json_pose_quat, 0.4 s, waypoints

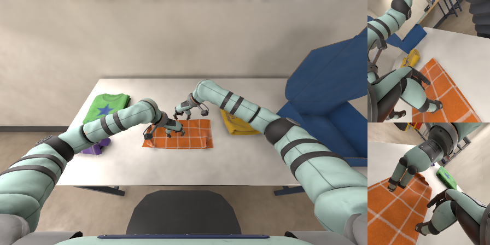R 510 9 66, -1 0 -100, 8 100 0, 28, tips 12 11 105, 13 67 105, 5 37 62. L 416 37 58, 0 -1 -100, -12 99 -1, 28, tips 13 -11 104, 13 -67 105, 5 -36 62. Base. Head 0 48. Camera 133 1 565, 58 0 -82, 0 -100 0
{"right": {"position": [0.510, 0.009, 0.066], "rotation": [0.005, -0.039, -0.999, 0.001], "gripper": 0.028, "thumb": [0.012, 0.011, 0.105], "index": [0.013, 0.067, 0.105], "middle": [0.005, 0.037, 0.062]}, "left": {"position": [0.416, 0.037, 0.058], "rotation": [0.000, -0.061, 0.998, -0.003], "gripper": 0.028, "thumb": [0.013, -0.011, 0.104], "index": [0.013, -0.067, 0.105], "middle": [0.005, -0.036, 0.062]}, "base": [0.000, 0.000, 0.000], "head": [-0.001, 0.836]}

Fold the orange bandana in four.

{"right": {"position": [0.515, 0.032, 0.037], "rotation": [0.001, -0.021, -1.000, 0.000]}, "left": {"position": [0.410, 0.032, 0.035], "rotation": [-0.001, -0.015, 1.000, -0.003], "index": [0.013, -0.068, 0.105]}}
